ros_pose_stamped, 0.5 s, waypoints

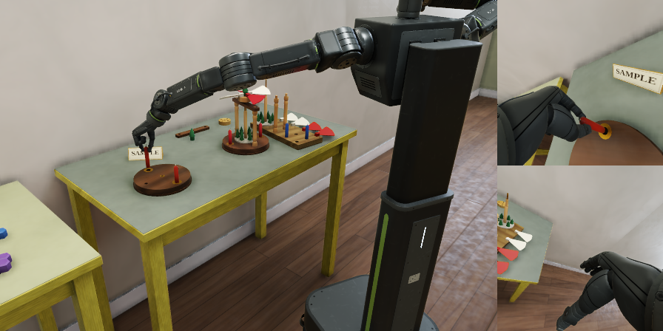R 371 -251 1261, 0 0 -100, 99 -10 0, 81, tips 13 -10 103, 18 89 104, 3 90 105, -11 90 102, -24 88 86. L 404 750 957, 0 0 -100, -50 -87 0, 4, tips 13 -27 105, 13 -49 106, 6 -37 56, -8 -35 50, -18 -34 45. Base. Camera -931 929 1521, 83 -35 -44, -39 -92 0
right_pose: {position: {x: 0.3706, y: -0.2508, z: 1.2609}, orientation: {x: -0.743, y: -0.670, z: 0.000, w: 0.000}}
right_gripper: {position: 0.0806}
right_thumb: {thumb_x: 0.0125, thumb_y: -0.0104, thumb_z: 0.1033}
right_index: {index_x: 0.0177, index_y: 0.0890, index_z: 0.1043}
right_middle: {middle_x: 0.0033, middle_y: 0.0896, middle_z: 0.1053}
right_ring: {ring_x: -0.0105, ring_y: 0.0899, ring_z: 0.1022}
right_little: {little_x: -0.0237, little_y: 0.0878, little_z: 0.0858}
left_pose: {position: {x: 0.4042, y: 0.7503, z: 0.9571}, orientation: {x: -0.966, y: 0.259, z: 0.003, w: 0.000}}
left_gripper: {position: 0.0037}
left_thumb: {thumb_x: 0.0129, thumb_y: -0.0266, thumb_z: 0.1050}
left_index: {index_x: 0.0132, index_y: -0.0488, index_z: 0.1059}
left_middle: {middle_x: 0.0055, middle_y: -0.0369, middle_z: 0.0558}
left_ring: {ring_x: -0.0081, ring_y: -0.0348, ring_z: 0.0497}
left_little: {little_x: -0.0180, little_y: -0.0338, little_z: 0.0449}
base: {forward: 0.0000, left: 0.0000, turn_left: 0.000}

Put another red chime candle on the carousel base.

right_pose: {position: {x: 0.3706, y: -0.2508, z: 1.2609}, orientation: {x: -0.742, y: -0.671, z: 0.000, w: 0.001}}
left_pose: {position: {x: 0.4043, y: 0.7510, z: 0.9478}, orientation: {x: -0.966, y: 0.259, z: 0.002, w: 0.000}}
left_gripper: {position: 0.0000}
left_thumb: {thumb_x: 0.0143, thumb_y: -0.0336, thumb_z: 0.1034}
left_index: {index_x: 0.0142, index_y: -0.0421, index_z: 0.1036}
left_middle: {middle_x: 0.0055, middle_y: -0.0367, middle_z: 0.0562}
left_ring: {ring_x: -0.0082, ring_y: -0.0349, ring_z: 0.0496}
left_little: {little_x: -0.0178, little_y: -0.0338, little_z: 0.0448}
